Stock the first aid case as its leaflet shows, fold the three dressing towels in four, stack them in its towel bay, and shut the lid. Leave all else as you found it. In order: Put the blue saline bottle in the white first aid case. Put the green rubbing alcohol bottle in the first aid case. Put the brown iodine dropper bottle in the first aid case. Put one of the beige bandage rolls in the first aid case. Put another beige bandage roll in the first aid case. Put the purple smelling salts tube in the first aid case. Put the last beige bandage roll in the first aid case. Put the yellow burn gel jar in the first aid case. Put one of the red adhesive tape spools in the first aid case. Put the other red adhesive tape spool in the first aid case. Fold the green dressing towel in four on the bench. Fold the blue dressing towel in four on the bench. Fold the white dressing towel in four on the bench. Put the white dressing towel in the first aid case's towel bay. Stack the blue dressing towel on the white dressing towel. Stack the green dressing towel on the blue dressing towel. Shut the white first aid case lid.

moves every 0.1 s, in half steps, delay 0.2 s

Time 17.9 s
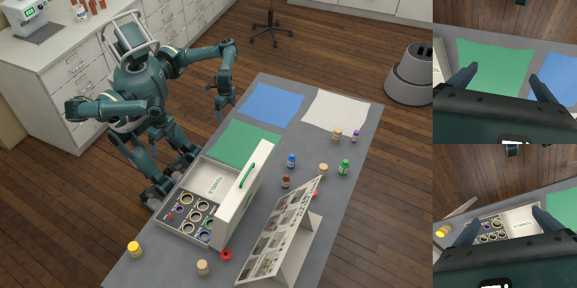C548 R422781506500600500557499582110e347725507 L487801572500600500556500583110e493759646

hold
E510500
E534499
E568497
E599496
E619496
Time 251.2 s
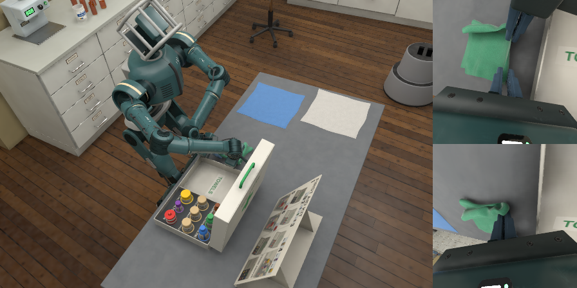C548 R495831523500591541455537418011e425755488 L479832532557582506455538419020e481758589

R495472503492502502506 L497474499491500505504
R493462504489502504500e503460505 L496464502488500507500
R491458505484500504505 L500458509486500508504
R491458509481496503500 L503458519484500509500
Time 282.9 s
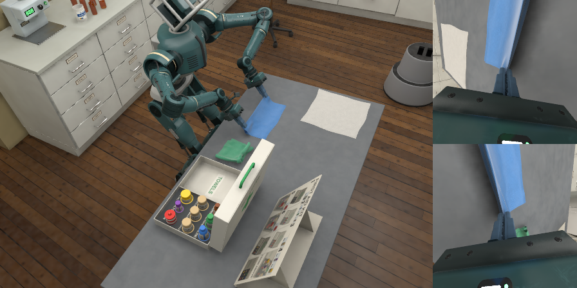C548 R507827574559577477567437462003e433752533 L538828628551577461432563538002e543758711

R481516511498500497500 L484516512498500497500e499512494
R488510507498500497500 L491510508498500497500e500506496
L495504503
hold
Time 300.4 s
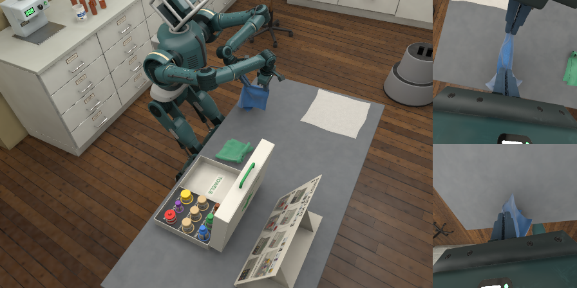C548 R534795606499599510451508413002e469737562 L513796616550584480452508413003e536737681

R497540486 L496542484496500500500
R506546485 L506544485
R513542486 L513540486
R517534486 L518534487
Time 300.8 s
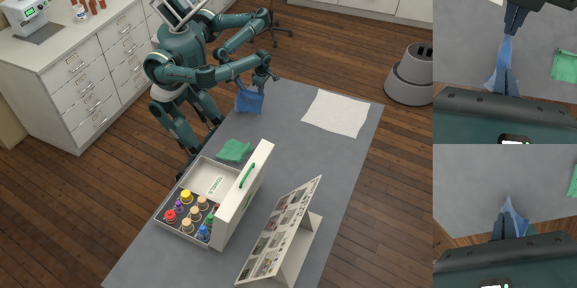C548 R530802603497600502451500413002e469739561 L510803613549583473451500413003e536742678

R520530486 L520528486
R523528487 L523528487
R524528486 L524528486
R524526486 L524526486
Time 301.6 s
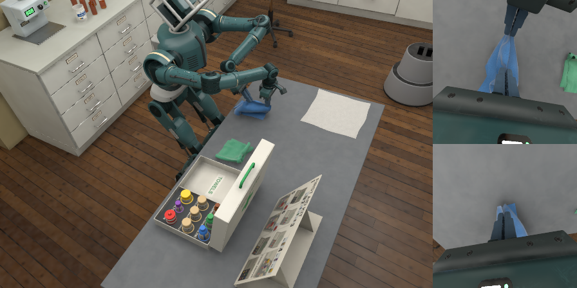C548 R540816597497600502451500413002e474749565 L519816607549583473451500413003e537750678

R523528487 L523528487e498510497
R523528485 L523526487e502516499
R524526486 L522524486e502518499
R523528487 L523528487
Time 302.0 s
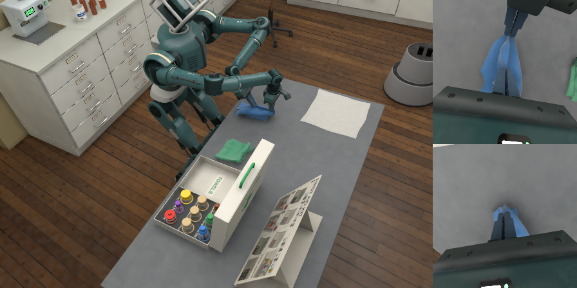C548 R545822594497600502451500413002e477754568 L525823604549583473451500413003e538752678

R522530486 L523528487
R522524486 L523524487
R521526488 L521524488
R517520490 L517518490
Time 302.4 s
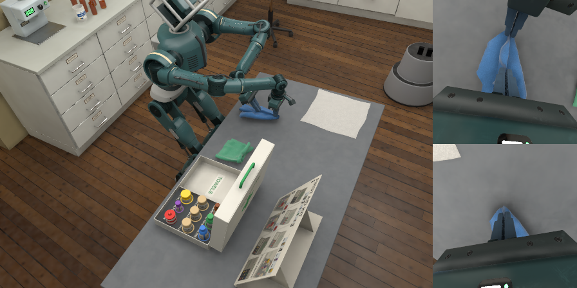C548 R550828591497600502451500413002e480759574 L530828601549583473451500413003e537757677

R514516492 L514514492
R507508496 L507508496
R502504499498502501500 L502504499
hold
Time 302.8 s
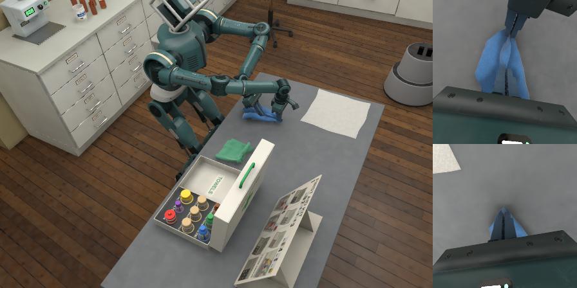C548 R553831589497600502451500413002e482762578 L533832599549583473451500413003e537758677

R500500500500500500500
hold
hold
R500500500500500500516 L500502500500500500516
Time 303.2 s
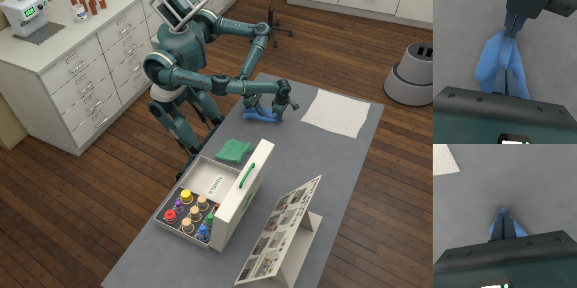C548 R554832589497600502451500413002e482763579 L533832599549583473451500413003e537759677

hold
hold
hold
R500498500 L500498500
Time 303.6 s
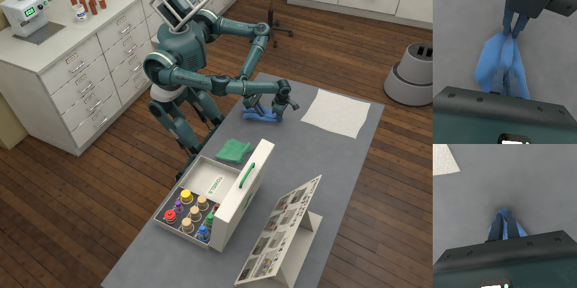C548 R554832589497600502451500413018e482763578 L533832599549583473451500413018e537759677

R499490498 L497490502
R497478499500500500507 L494478506501500502507
R496466497499500498500 L489466509
R495456496499500498509 L485456511501500502506
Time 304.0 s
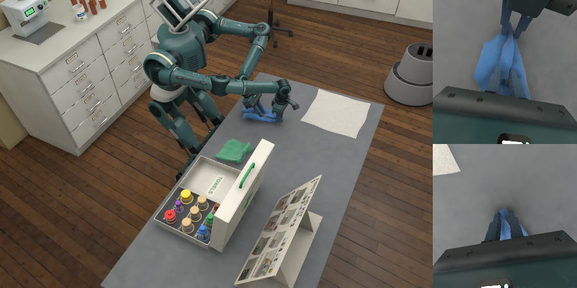C548 R554831589497600502451500413018e482762578 L533832599549583473451500413019e537758677

R490452490499498498500 L483456514501502502500e503466514
R483454486499496498500 L483458519501506502500
R478464478499488494500e474464453 L486470520504516503500
R474472471500478491505 L488482516507528505503
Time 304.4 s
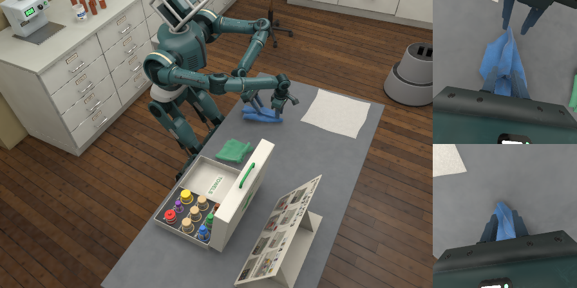C548 R551821588498600500452500412031e478755571 L530822602547584472450500414030e538751680

R469480465499474489500 L488492516507532505500
R466484464499474489500 L488494516507534505500
R465482462497474490500 L489492518507534505500
R465484462497474490505 L487494519506534506500
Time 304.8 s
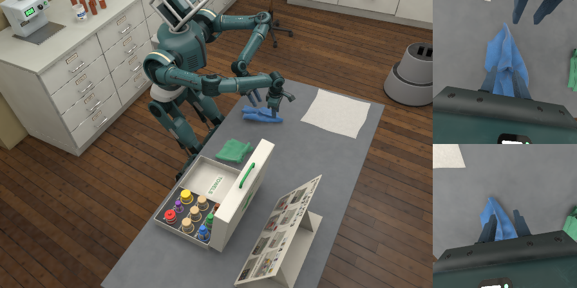C548 R545815581505600500467502406036e469748558 L527818606538587468433502426033e540748688

R463484463497474490500 L488496520506534506500
R463484463500474491500 L488496520507534505504
R465484462500474491500 L487496519507534505500
R465484462497474490505 L488498516507534505500
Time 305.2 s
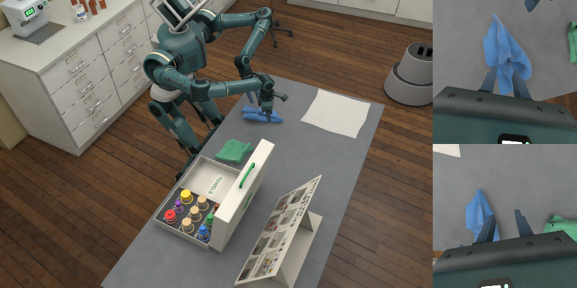C548 R537811573513599500487501401041e458746547 L524817610525590463416502446034e542746696

R464484469497474490500 L489502513507532505500
R463486475500472491500 L488504511507532505500e500496512
R467490482503470489500 L492506509510530501500e499492503
R470492492507470487504 L494506506511528499500
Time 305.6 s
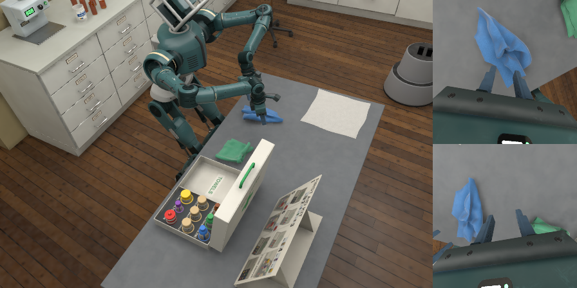C548 R529808565520598502508500400046e445745539 L521816614512592464405501469037e542746701

R471496498508470489500 L494508506512526500500
R469494499508468489500 L494508506512526500500
R469494502508468489500 L493508504511526499500
R467496503508468489504 L492508502511526499500
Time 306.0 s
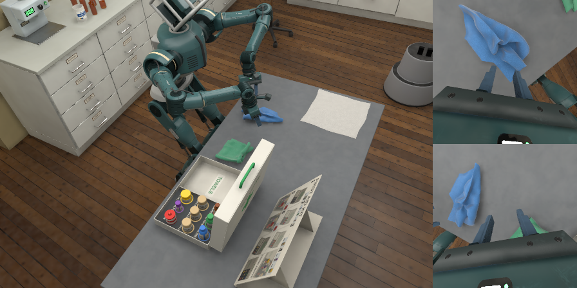C548 R523807563526596511528503404050e437747535 L520818615506595468401502488037e542745700

R469494502508468489500 L493510499509526500500
R468494500507468487500 L495510498509526500500
R466494501508468486500 L496512500511526499500
R466494501509468488504 L495512498511526499500
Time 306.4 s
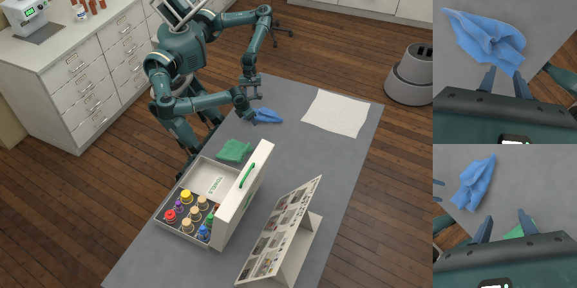C548 R516805564530592523551505414054e426750531 L518819616501597475400503509037e542746698

R467494503508468489500 L493512499511526499500
R467494503508468489500 L494510501511526499500
R466496501508470489500 L496510500511526499500
R469494502506472490500 L495510498508524498500
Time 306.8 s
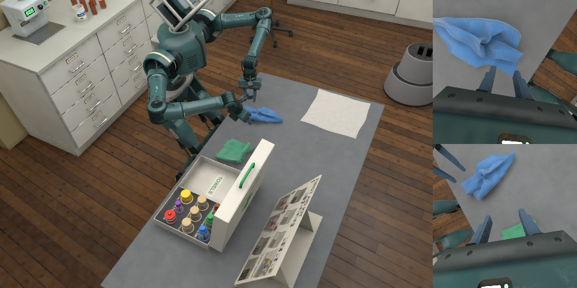C548 R508804564532587538573503432058e415755529 L517822615497599484405502531037e541747692

R473496501505474493500 L497508499506520499500
R480496502505480493503 L498506501506514499500
R488498500 L499504498504508500500
R496500500e498494501 L500500500
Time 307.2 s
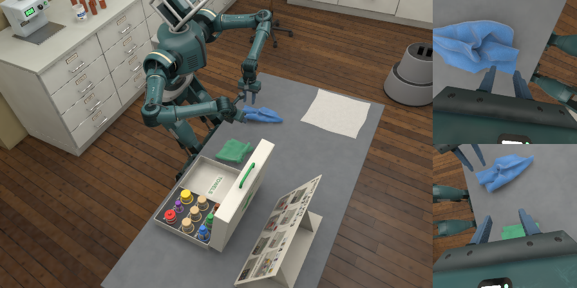C548 R502803565529583548585501447058e410756529 L516824615496599490411501546037e541748689

hold
L500500500
hold
hold
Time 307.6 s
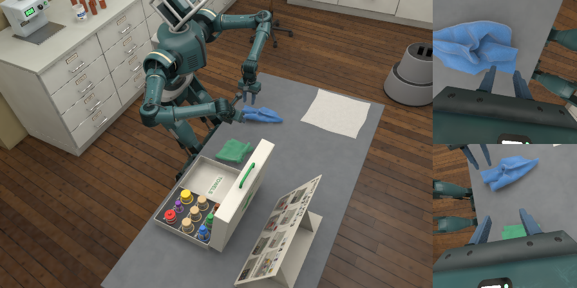C548 R500803565529582550587500451061e409756529 L516824615496600493413500549037e540748688

hold
L500508504
L502516508
L501526511
L502532512
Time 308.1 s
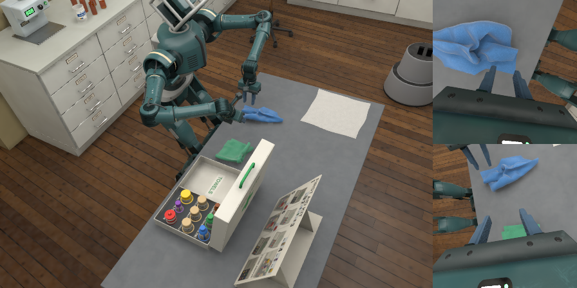C548 R500803565529582550587500451061e409756529 L516826616496600493413500549037e541749689

L503530510e501510502
L501524506e500504500
L499520503
L500518500
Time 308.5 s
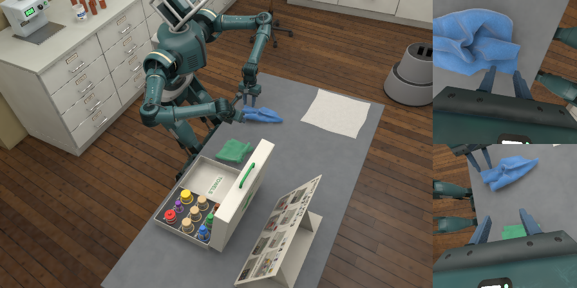C548 R500803565529582550587500451061e409756529 L517832618496600493413500549037e541751689

L500516500
L500512500
hold
hold
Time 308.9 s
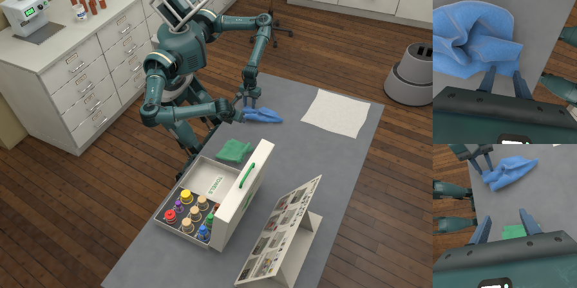C548 R500803565529582550587500451061e409756529 L516835618496600493413500549037e541753689

L500506500500500500494
hold
hold
hold
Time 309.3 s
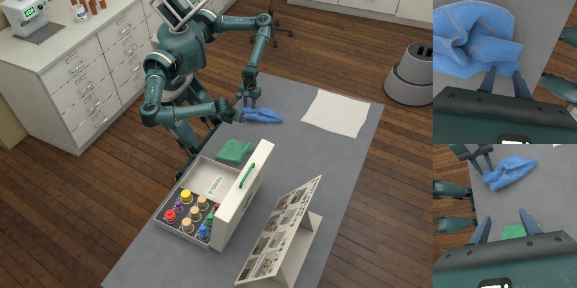C548 R500803565529582550587500451061e409756529 L516835618496600492413500549031e541753689

L500508500500500500494
hold
L501508502500500500497
hold
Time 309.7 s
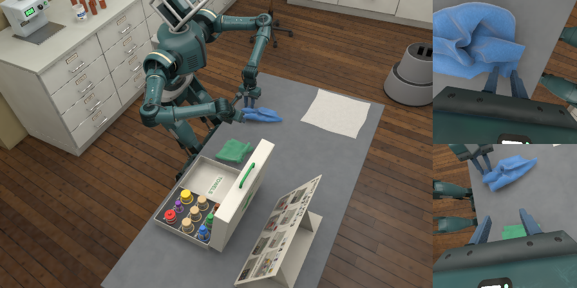C548 R500803565529582550587500451061e409756529 L516835618496600492413500549025e541753689

L501508502500500500496
hold
L501508502500500500494
hold
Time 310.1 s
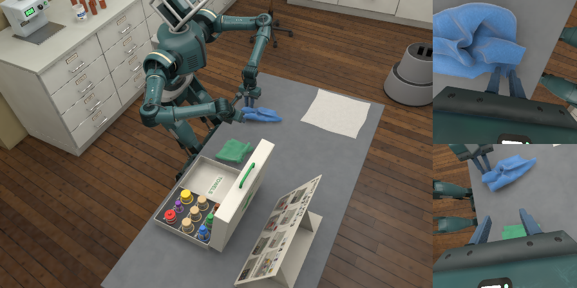C548 R500803565529582550587500451061e409756529 L516835618496600492413500549019e541753689

hold
hold
L501508502502500499495
hold
hold
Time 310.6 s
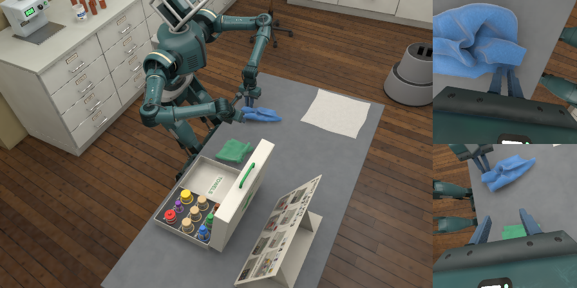C548 R500803565529582550587500451061e409756529 L517835618496600492413500549007e541753689

hold
L500508500501500502495
hold
hold
hold
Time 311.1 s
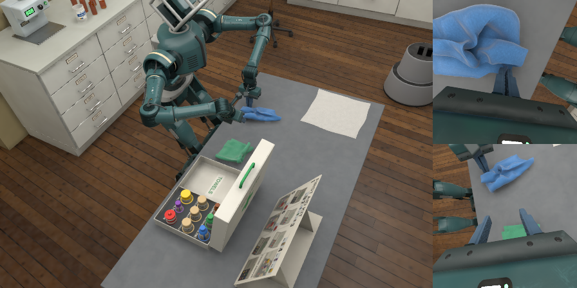C548 R500802565529582550587500451061e409756529 L517835618496600492413500549002e541753689

hold
L499508503500500500500
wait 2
L503498505498500501500
L505486509
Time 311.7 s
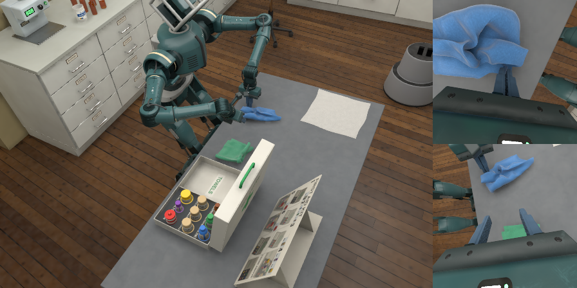C548 R500803565529582550587500451061e409756529 L517835618496600492413500549002e541753689

L508470509497500502500
L510458513495500503500
L514452513493500504500
L513450511494500506500
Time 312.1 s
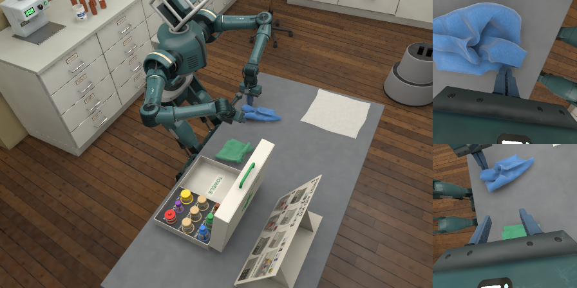C548 R500803565529582550587500451061e409756529 L517832620495599490413500549002e542751692

L514450508494500506500
L514444504491500505500
L515432498483500510500
L517422493474500515500
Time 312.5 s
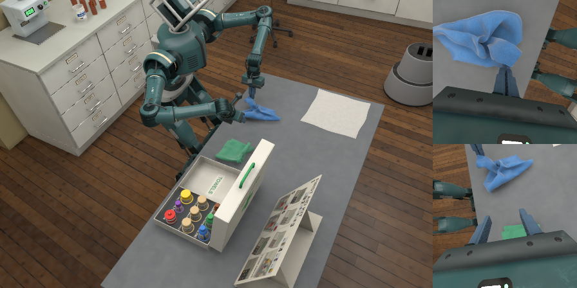C548 R500803565529582550587500451061e409756529 L521821622492599485413500549002e542748701

L517416490472500516500e497494557
L518414487472500516500e495492549
L518412487472500516500
L518412487472502516500
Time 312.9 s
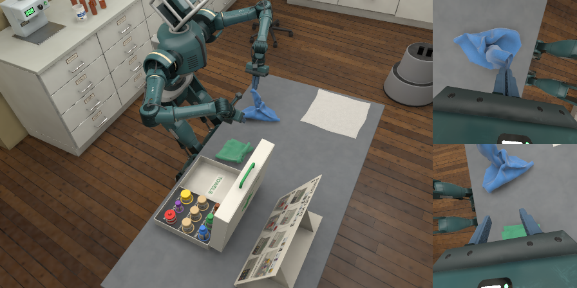C548 R500802565529582550587500451061e409756529 L525802620482592466413500549002e542745715

L516412488473502517500
L514412488473500517500
L511416491474500515500
L509418492474500515500
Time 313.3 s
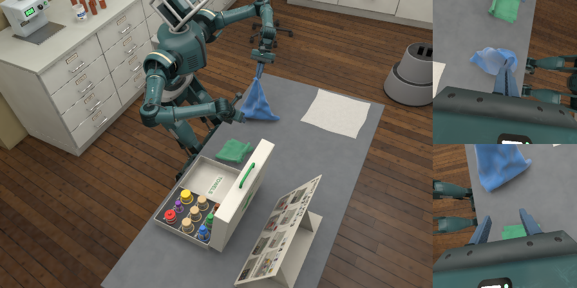C548 R500803565529582550587500451061e409756529 L529782618470580448413500549002e541746722

L507420496474500515500e496502518
L505420497476500514500e496496514
L505418497476500514500
L505418497474500515500
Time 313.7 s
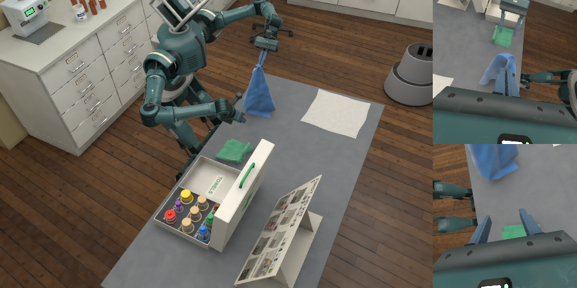C548 R500802565529582550587500451061e409756529 L530766616463566435413500549002e540747725

L503422498474500515500
L503428498477500513500
L502440499483502510500
L502456499486500508500
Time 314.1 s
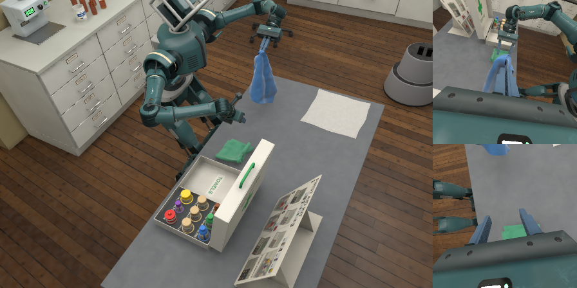C548 R500803565529582550587500451061e409756529 L532747616457548424413500549002e540747727

L502478499491500505500
L500492500
hold
hold
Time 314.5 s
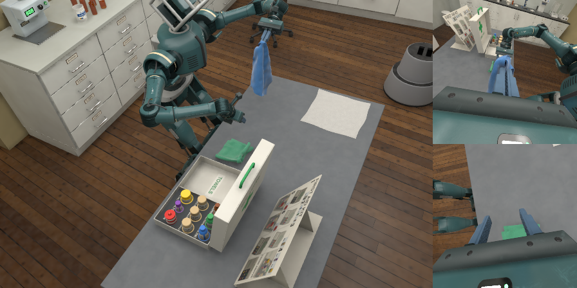C548 R500803565529582550587500451061e409756529 L532738616455538419413500549002e540748726

hold
hold
hold
hold
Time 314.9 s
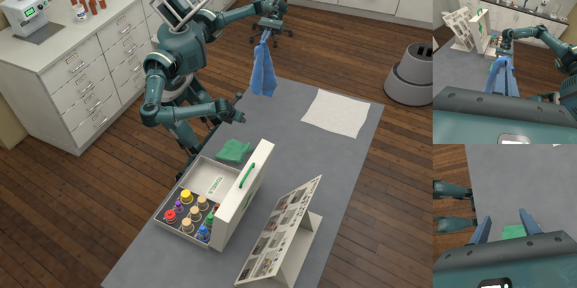C548 R500803565529582550587500451061e409756529 L532737616454537419413500549002e540748726

hold
hold
hold
hold
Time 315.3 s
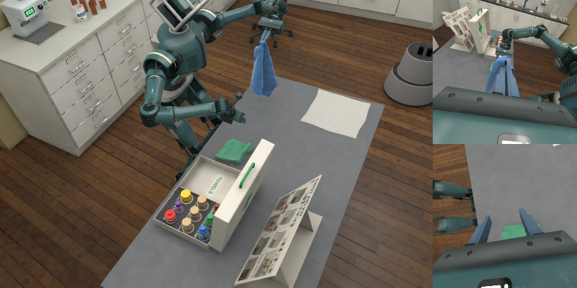C548 R500803565529582550587500451061e409756529 L532737616455537419413500549002e540748726

hold
hold
hold
hold
